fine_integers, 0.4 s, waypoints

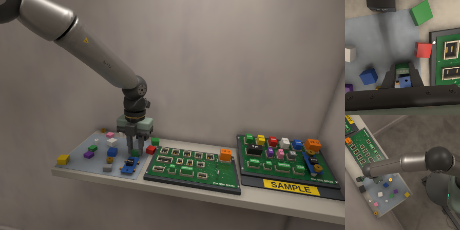R 620 45 22, 0 0 -100, 62 -79 0, 27. Base. Camera 323 -486 401, 61 70 -37, 77 -63 6
62048,4466,2247,29646,10255,-6,2654,0,0,0

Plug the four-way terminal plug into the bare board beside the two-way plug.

62134,3269,5672,29649,10250,4,0,-2,-1,0
